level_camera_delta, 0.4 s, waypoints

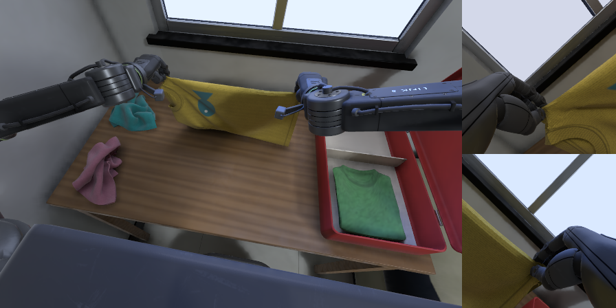R 181 382 420, 8 89 44, 8 -45 89, 0, tips 13 41 102, 18 49 106, 4 46 105, -11 41 102, -24 42 92. L -192 381 487, 8 89 45, -16 46 -88, 0, tips 14 -46 99, 21 -50 106, 4 -46 104, -10 -42 102, -23 -44 92. Base. Head 10 58. Camera 611, 0 85 53, 100 0 0

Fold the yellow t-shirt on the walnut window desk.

R495489464500500500500t505529480i499475488m501489494r500501500l500500500 L494490463500500500501t504478484i495522490m500508496r500499500l500498500 B500499500 E499500
